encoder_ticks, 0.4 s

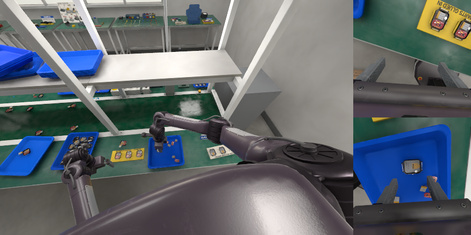R joints 43 12 -68 62 -71 -43 54, 452 -37 67, -1 0 -100, 94 -35 -1, 60. L joints -3 -1 18 96 -10 -92 -8, 421 323 106, 0 0 -100, 0 -100 0, 110. Torso joints 874. Base. Camera 125 -24 825, 55 -21 -81, -35 -94 0
2540,2185,1272,2754,1235,1562,2664,60,2009,2032,2252,3138,1930,1001,1962,110,874,0,0,2048

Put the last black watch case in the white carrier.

2548,2133,1256,2672,1282,1566,2627,60,2009,2031,2252,3139,1930,1001,1961,110,874,0,0,2048
